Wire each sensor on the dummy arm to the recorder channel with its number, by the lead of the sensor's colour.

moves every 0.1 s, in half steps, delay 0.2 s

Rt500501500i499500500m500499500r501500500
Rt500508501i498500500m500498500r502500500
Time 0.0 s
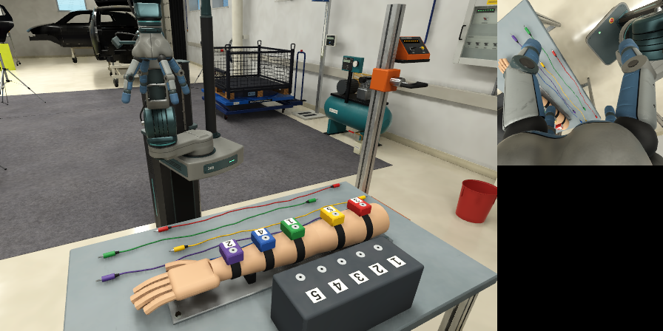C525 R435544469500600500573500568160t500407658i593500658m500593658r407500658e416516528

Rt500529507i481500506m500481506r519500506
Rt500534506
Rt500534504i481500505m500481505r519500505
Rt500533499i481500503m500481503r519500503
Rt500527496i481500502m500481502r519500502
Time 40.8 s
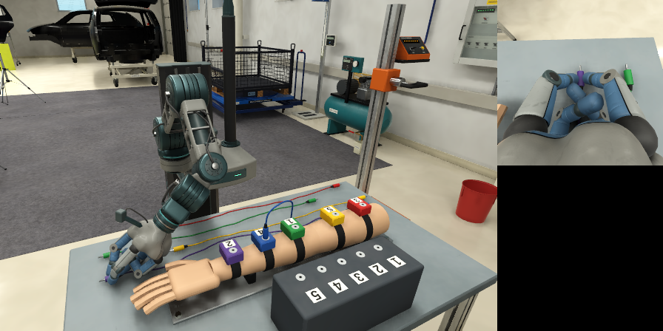C525 R424635386435570470516551584000t500484658i519500659m500484629r524500597e460540450

Rt500518488
Rt500518489
R500504502t500518490
R500502500t500518492
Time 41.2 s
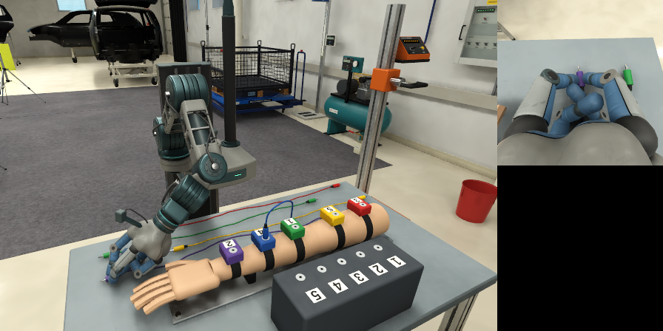C525 R424636387435570470516551585000t500484656i519500659m500484628r524500597e460540450

R500500500
hold
hold
hold
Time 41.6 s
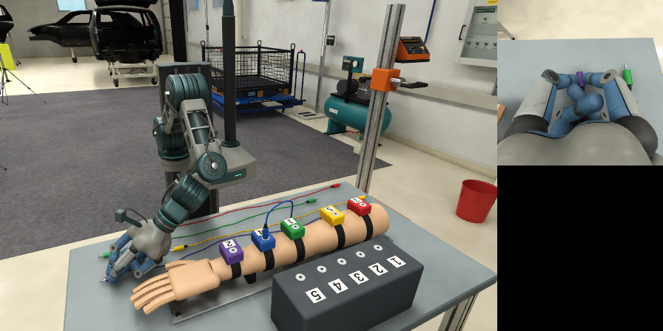C525 R424635387435570471516550585000t500485657i519500659m500485629r524500597e460540450

R500498500
R500494502
R501484506
R502474510500502498500
R505464513498506492500
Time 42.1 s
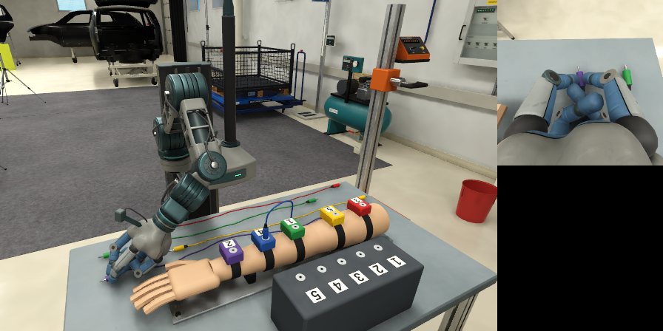C525 R424634387436571471516550585000t500485657i519500659m500485629r524500598e460538451

R510452518499510484500
R517442521499516476500
R523438522497524466500
R533436522495528458500
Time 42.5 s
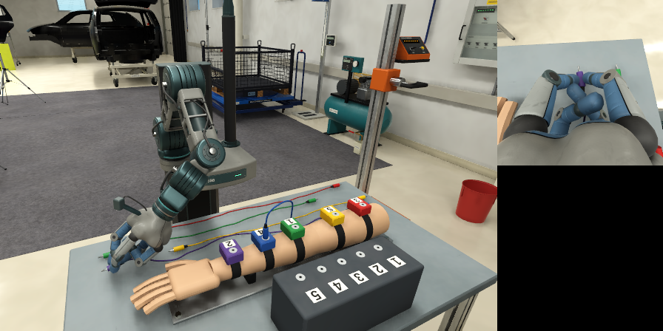C525 R426626390440575473524549584000t500485657i519500660m500485629r524500598e455531458

R541434522494532454500
R551434520494534452500
R559440518495534450500
R563444515495532450500
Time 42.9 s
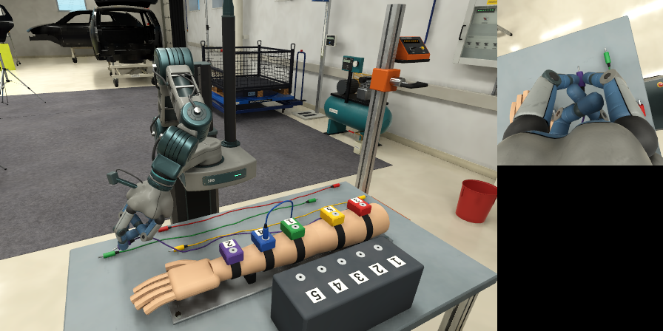C525 R436611395463591480558539571000t500485657i519500660m500485629r524500598e446522469

R566448512495532450500
R571452507495534450500
R574458503493534448500e461496527
R575464498493532448500
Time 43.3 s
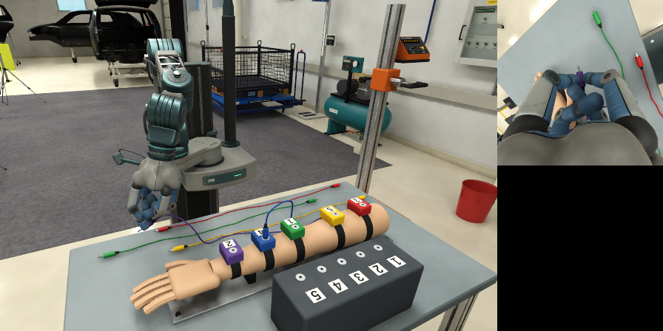C525 R450601398492598481583517553000t500485657i519500660m500485629r524500598e439519477

R577470496495532448500
R579478489495532448500
R576484484495532448500
R571490479493532448500
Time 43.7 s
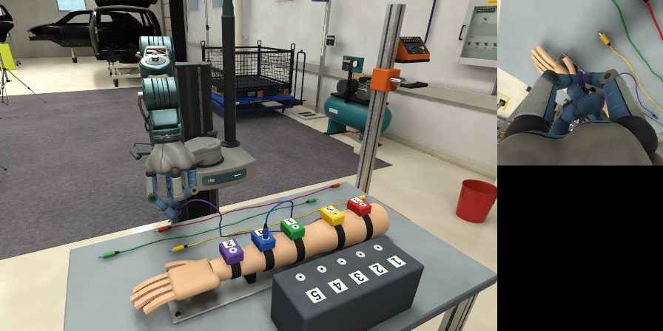C525 R465595397517596476593492535000t500485657i519500660m500485629r524500598e434519481

R570496473493534448500
R565504468493532450500
R556508466494528454500
R545512462496522464500
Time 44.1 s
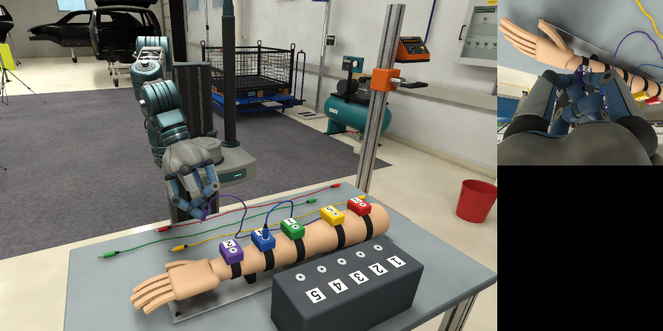C525 R480593392542584464591461514000t500485657i519500660m500485629r524500598e433519480

R539514461497516474500
R533516464497510484500
R522514471498504492500
R512508479
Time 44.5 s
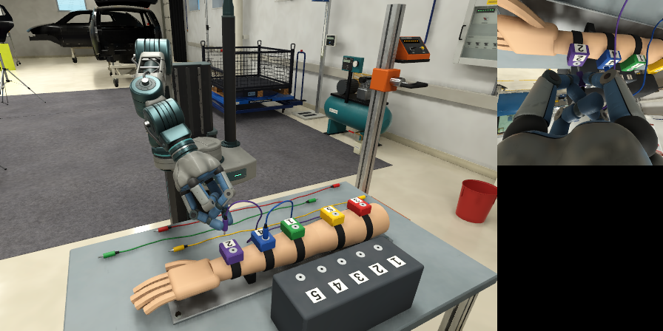C525 R490595384554572456581441503000t500485657i519500660m500485629r524500598e435521474

R505504487
hold
hold
R500500500
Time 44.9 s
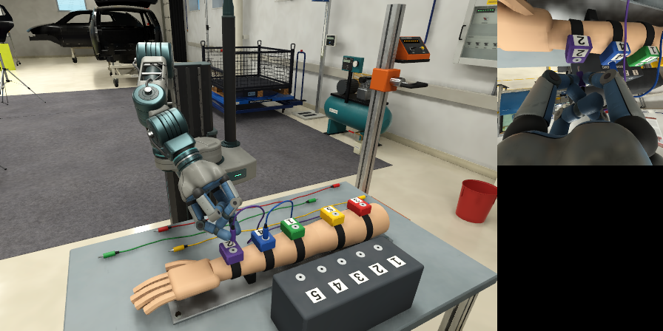C525 R492597380555570455580440503000t500485657i519500660m500485629r524500598e436522471

hold
hold
hold
hold
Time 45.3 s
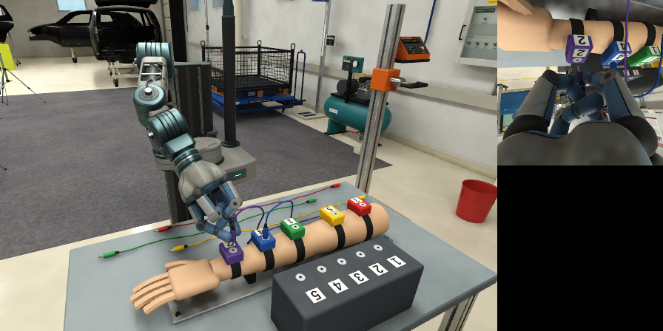C525 R492597380555570455580440503000t500485657i519500660m500485629r524500598e436522471

hold
R500504500
R500508500
R500512500500502498500
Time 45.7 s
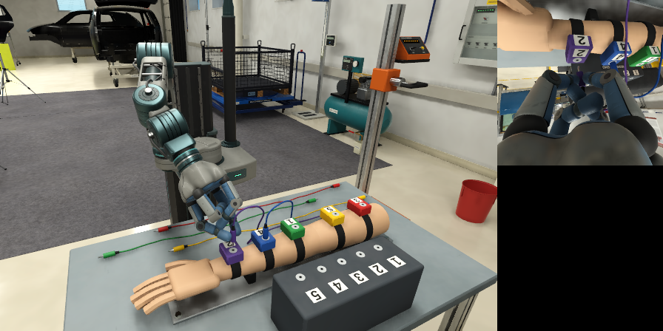C525 R492597380555570455580440503000t500485657i519500660m500485629r524500598e436522471

R500512500
R500512500
R500510500
R500508500
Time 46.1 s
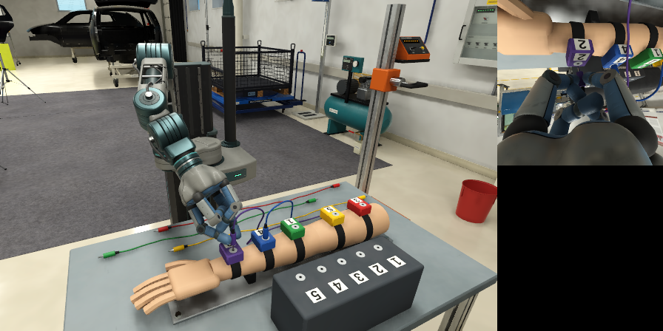C525 R492599380555570454579439502000t500485657i519500660m500485629r524500598e436523470

R500506500
R500508500
hold
R500506500
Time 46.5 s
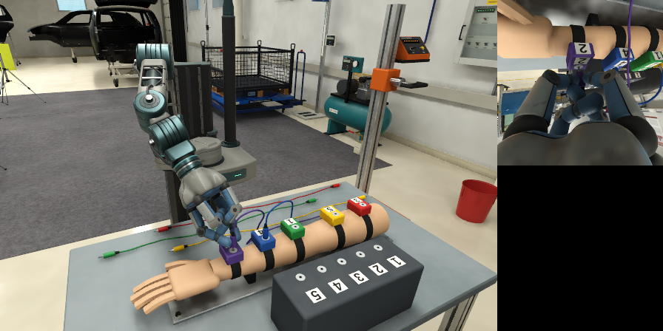C525 R492601380555570454579439502000t500485657i519500660m500485629r524500598e436523469

hold
hold
hold
R500504500502506500500
R500506502502510500500
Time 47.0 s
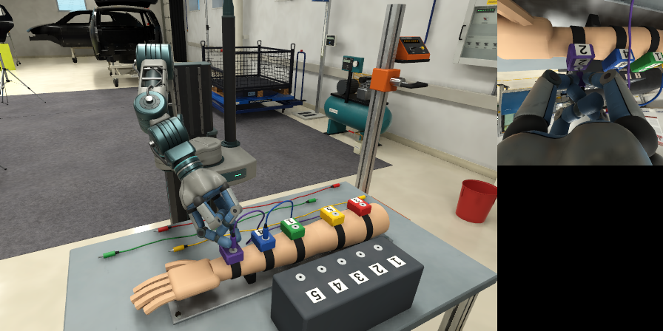C525 R492601380555570454579439502000t500485657i519500659m500485629r524500598e436523469

R502506500500496500500
R501506496500482502500
R501506496500488500500
R500504500500504500500
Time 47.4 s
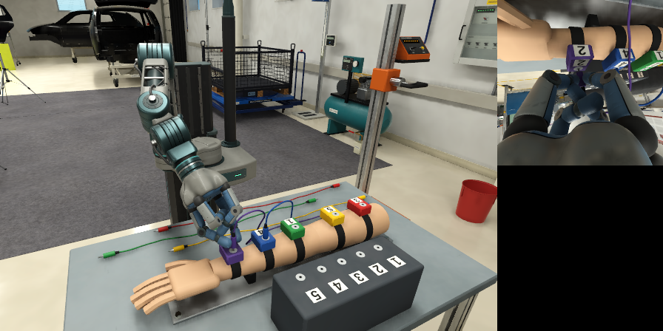C525 R492601380555570454579439502000t500485657i519500660m500485629r524500598e436524468

hold
hold
hold
hold
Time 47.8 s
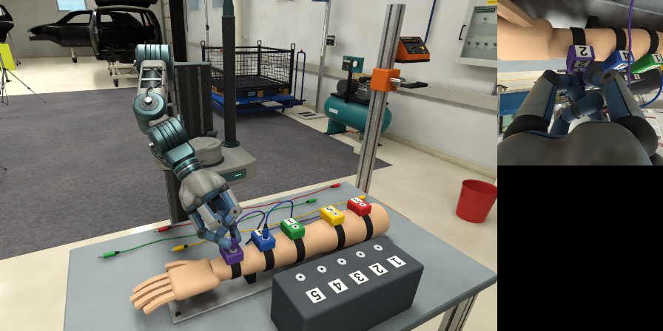C525 R492602380555570455579439503000t500485657i519500660m500485629r524500598e436523469

Rt500487499i504500500
Rt500490497i506500500
Rt500490497i507500500
Rt500493500
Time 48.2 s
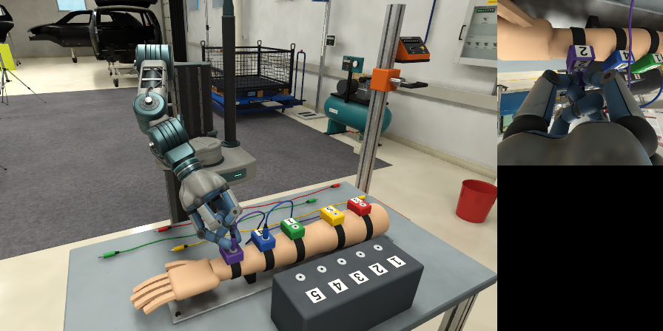C525 R492602380555570455579439503000t500481656i520500659m500484628r524500598e436523469

R500498500t500498502i501500499
Rt500501503i499500499
Rt500503502
Ri499500499
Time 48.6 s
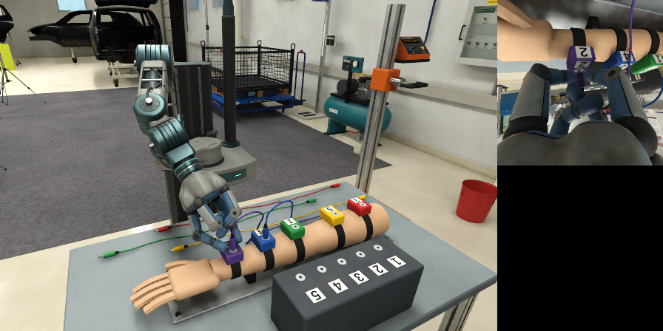C525 R492602380555570455579439502000t500473656i526500659m500484629r524500598e436523469

hold
hold
R502492500495502505500
R504482499490502510500
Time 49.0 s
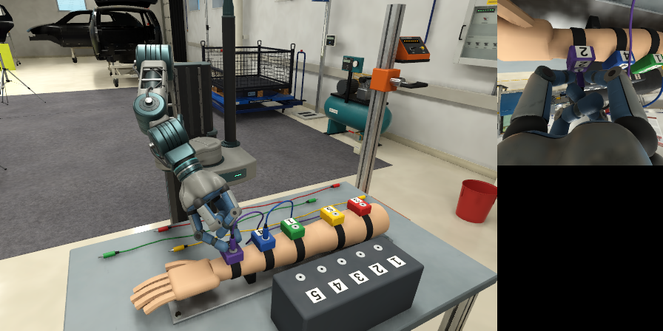C525 R492602380555570455579439502000t500476658i524500658m500484629r524500598e436523469

R509478502487500515500
R506480501487500515500
R504486499490500512500
R502490500493500508500
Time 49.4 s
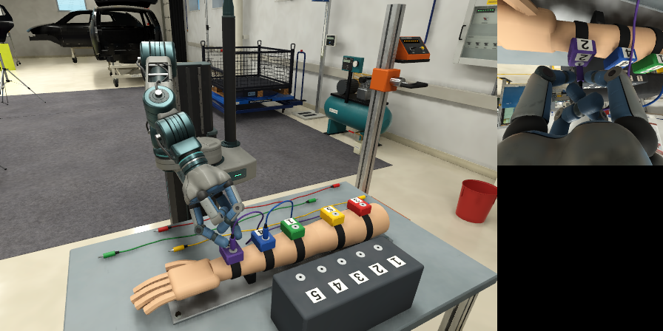C525 R493598380549571449584447507000t500476658i524500658m500484629r524500598e438521473

hold
hold
hold
Rt500512501i493500501
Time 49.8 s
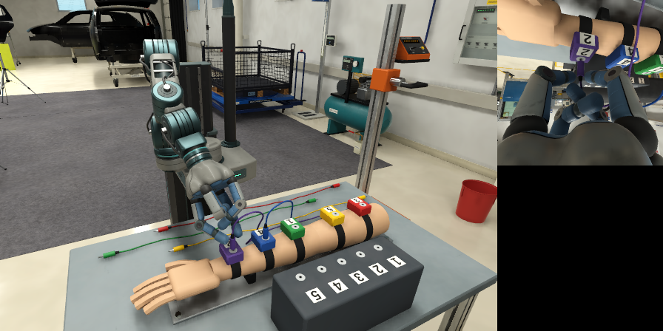C525 R493597380546571447586450508000t500476658i524500658m500484629r524500598e439520475

hold
Rt500514499i492500500
Rt500511497i489500498
Rt500518492i488500496
Ri488500496
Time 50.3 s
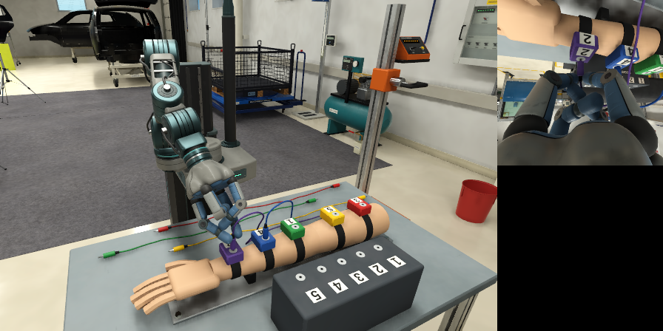C525 R493597380546571447586450508000t500484660i518500659m500485630r524500598e439520475

Rt500523488i486500494
Rt500525485
Rt500527483i486500493
Rt500528482
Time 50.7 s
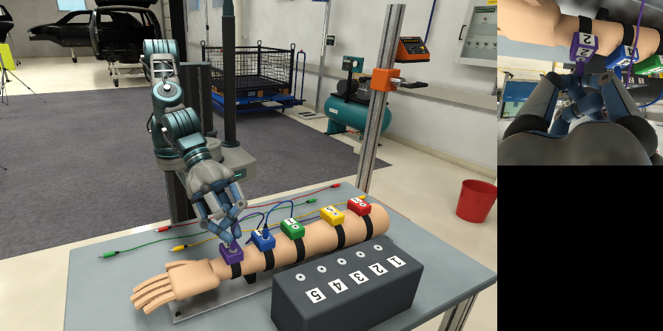C525 R493597380546571447586450508000t500486660i515500659m500487631r524500598e439520475

hold
hold
R500504500
R500508500
R500516502
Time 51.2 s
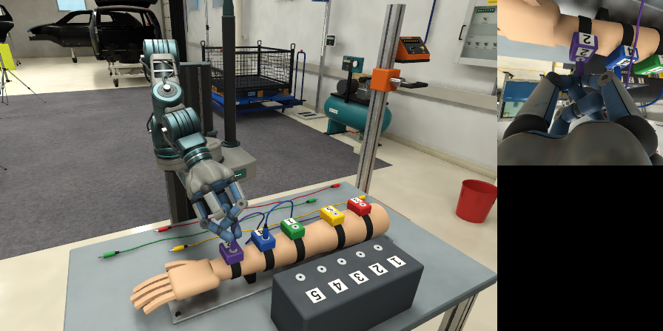C525 R493597380547571447586450508000t500487659i515500659m500487630r524500598e439520475

R500522502
R500528502t500507497
R500534502t500511495
R500538500t500515492
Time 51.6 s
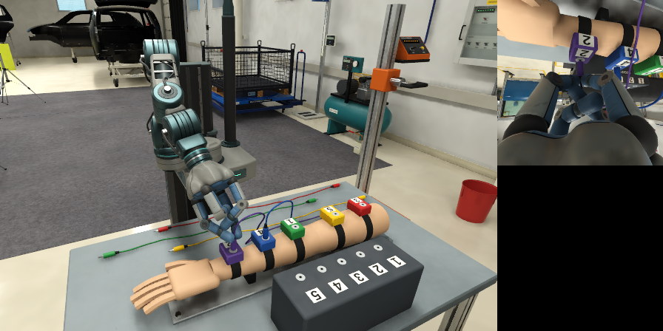C525 R493597380547570446586449509000t500487659i514500659m500487630r524500598e439520474

R502540500t500520490
R502544500t500524487
R502548500t500524486
R502550500
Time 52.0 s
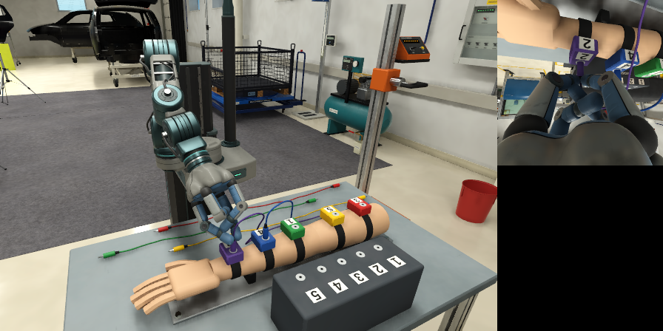C525 R493599380547569445585449509000t500487659i514500658m500487630r524500598e439521474

hold
hold
hold
R504536499
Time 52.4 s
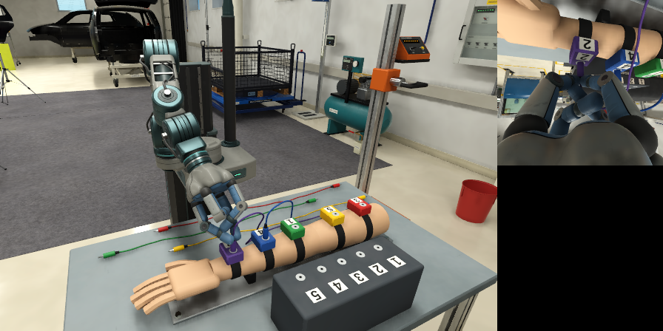C525 R493599380547568444585449510000t500488658i512500657m500488630r524500598e439521474

R504524499
R504512499
R502500500
R502494500
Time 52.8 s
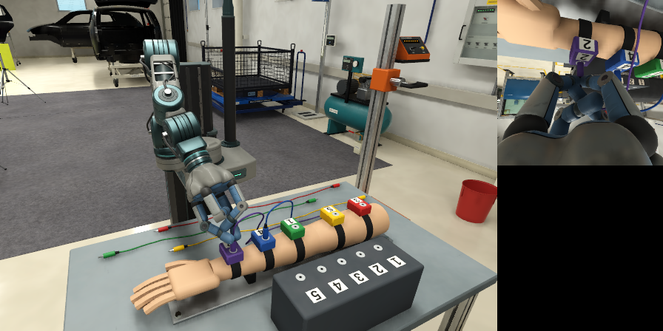C525 R493599380547570445586450509000t500488658i512500657m500488630r524500598e439521474

R502490500t500507497
Rt500512495
R502492500t500516492
Rt500522488
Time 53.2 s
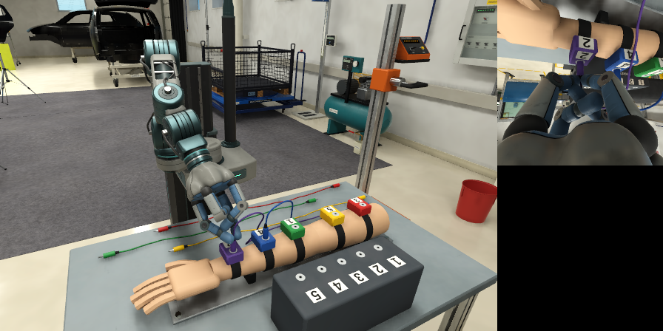C525 R493598380546571447586450508000t500486659i514500659m500487630r524500598e439520475

Rt500527483
Rt500528482
Rt500495497i507500500
Rt500490498
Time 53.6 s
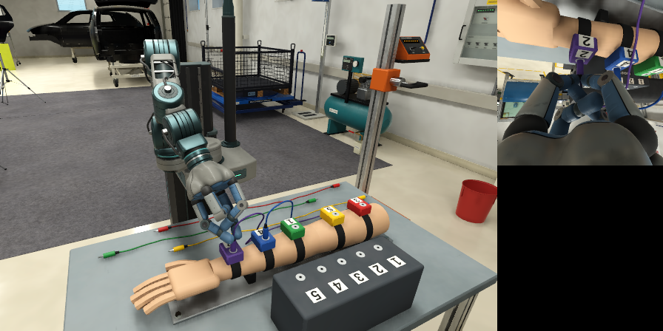C525 R493598380546571447586450508000t500487659i515500659m500487631r524500598e439520475

R500498502t500490498i507500500
Rt500486500i507500499
Rt500490501i507500499
Rt500494501i507500499
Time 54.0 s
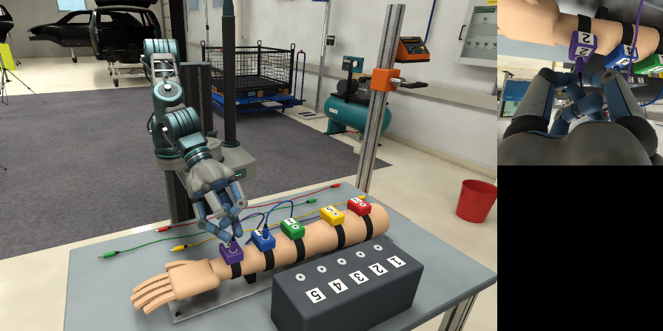C525 R493597380546570446586450508000t500478657i521500659m500484629r524500598e439520475

Rt500499500
Rt500501500i502500500
hold
Rt500501500
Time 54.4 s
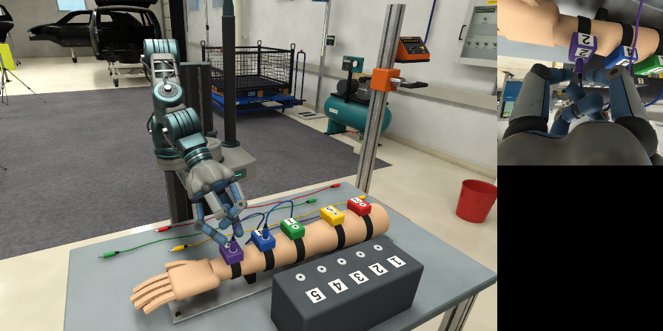C525 R493597380546571447586450508000t500471658i528500658m500484629r524500598e439520475

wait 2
R496492509
R492482518500502500500
R491474537506506499500
R498472549514512497500
R508478558525520495500
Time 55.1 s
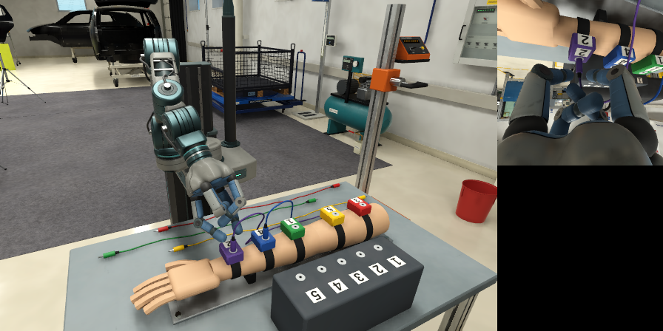C525 R492595383546571446586450507000t500471658i528500658m500484629r524500598e438519479

R517484562536526494500e498494529
R531492569541532493500
R537496578545536492500
R549504586545536490500
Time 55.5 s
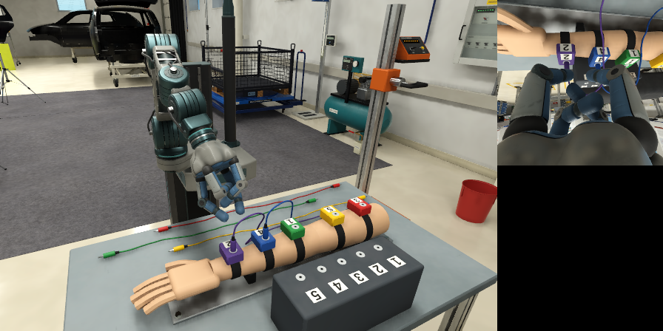C525 R494591395541579454583447484000t500471658i528500658m500484629r524500598e437517487

R554508589545536490500
R559514592547536492500
R563520595547536492500
R569526594547536492500
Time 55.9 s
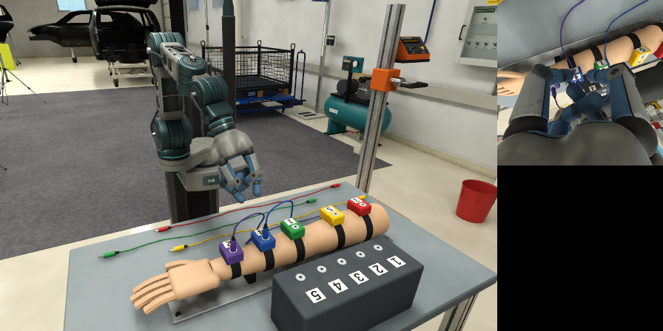C525 R504592413537588471570453447000t500471658i528500658m500484629r524500598e441516489

R572530595547534490500
R571536593547534490500
R571538591547536490500
R570540589547536490500
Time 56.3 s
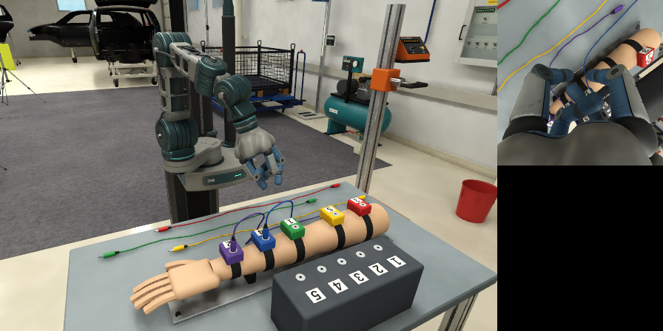C525 R518598434538592491550472418000t500471658i528500658m500484629r524500598e446516487

R567544586547536490500
R564548578545536490500
R561548573545536490500
R557550566547536488500
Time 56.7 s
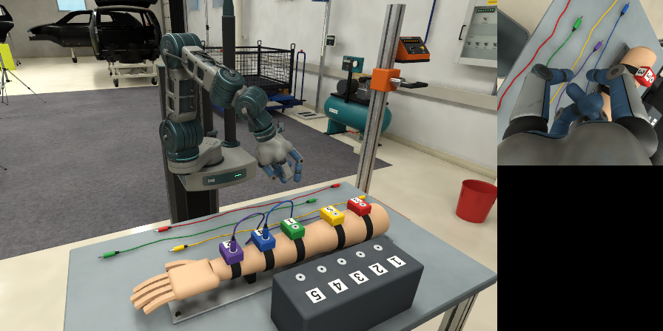C525 R535607454545588512521502402000t500471658i528500658m500484629r524500598e455517483

R549552557547536488500
R538548543541534489500
R529544533535530492500
R519538522529524494500e529522465
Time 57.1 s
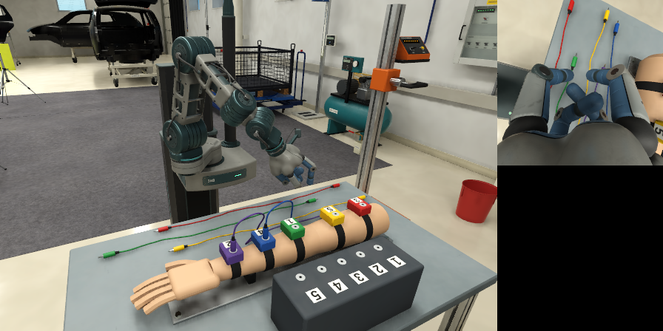C525 R544616466554580525500530404000t500471658i528500658m500484629r524500598e464520476

R513536514523518493500e523528464
R508530509515512495500
R505526505509508496500
R503518503
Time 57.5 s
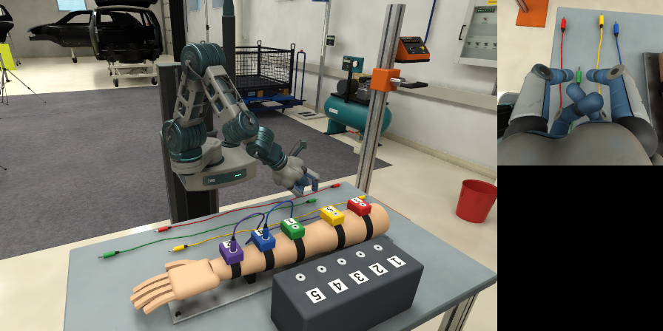C525 R548624471562572530487548413000t500471658i528500658m500484629r524500598e470524469

R500510500
hold
hold
hold
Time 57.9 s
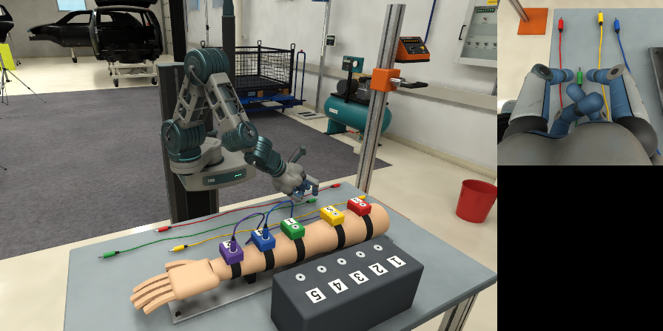C525 R549627471564571531486550415000t500471658i528500658m500484629r524500598e471525468

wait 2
R505510503
R509522504
R509530504500502500500
R507530503
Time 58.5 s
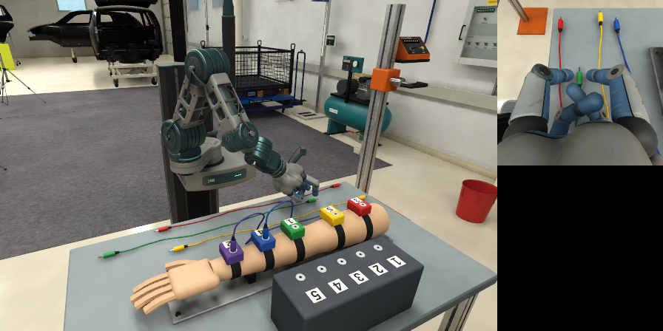C525 R550629472564571531486550415000t500471658i528500658m500484629r524500598e473526467

R502526502
R502522502
R502514500
R500510500
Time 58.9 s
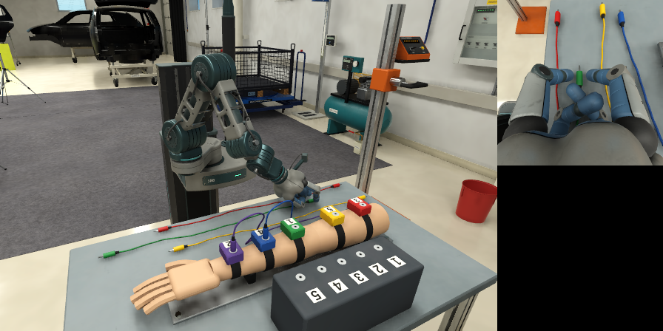C525 R551635472564571530485550415000t500471658i528500658m500484629r524500598e477529464

hold
hold
hold
Rt500513500i493500501
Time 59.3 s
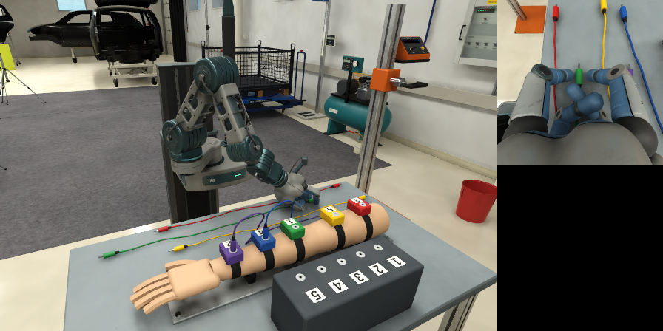C525 R551636472564571530485550415000t500471658i528500658m500484629r524500598e478530464

hold
Ri492500500
Rt500509498i492500499
Rt500512496
Rt500515495i490500497
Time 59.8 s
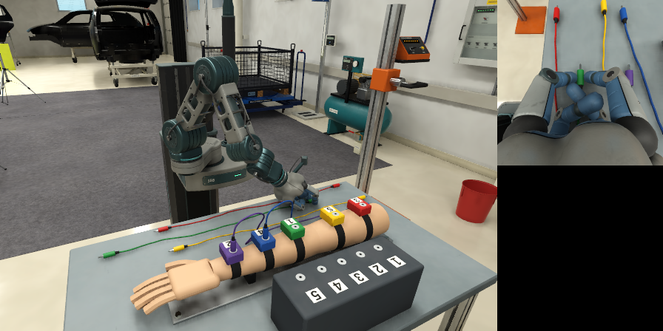C525 R551636472564570531485551415000t500480659i521500659m500484629r524500598e478530464

Rt500517493i488500496
Rt500518492i487500496
Rt500519490i486500495
Rt500519488i484500492
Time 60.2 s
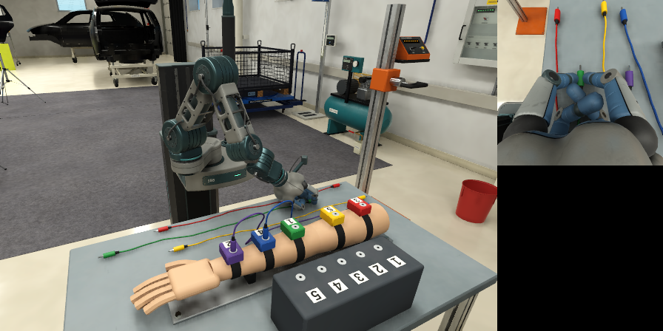C525 R551635473564570531486551415000t500483659i519500659m500485629r524500598e478530464

Ri484500492
Rt500517488
Rt500517488
hold
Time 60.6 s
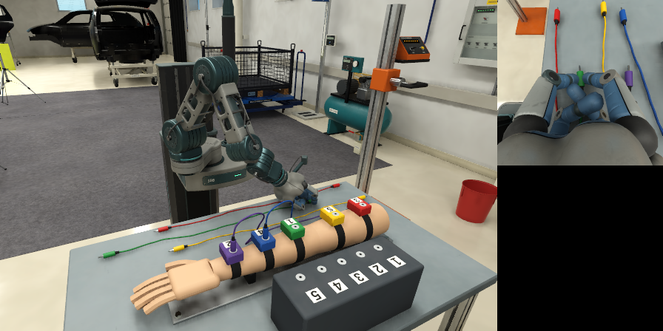C525 R551635472565570531486551415000t500484657i519500659m500485629r524500598e478530464

R500502500t500517490
R500498502
hold
hold
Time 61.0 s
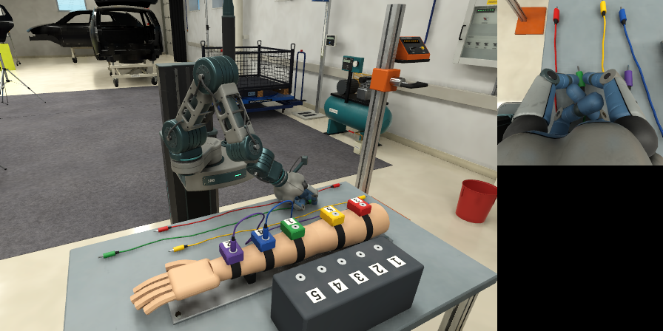C525 R551635472564570530485550415000t500484656i519500659m500484628r524500598e478530464

hold
R500498500
R498492498
R498486498
